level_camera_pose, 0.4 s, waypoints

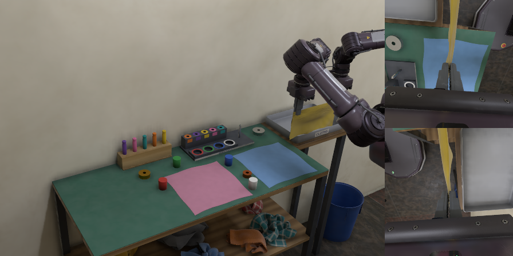R 638 833 1774, 0 100 0, -51 0 86, 3. L 457 835 1666, 0 100 0, 51 0 -86, 2. Base. Camera 1038, 2 49 87, 100 -4 0
R659708694500600500449500586003 L614709667500600500551500414002 B500500500

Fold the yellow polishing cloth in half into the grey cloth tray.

R659708694501600500449500586000 L614709666500600500551500414000 B503456500
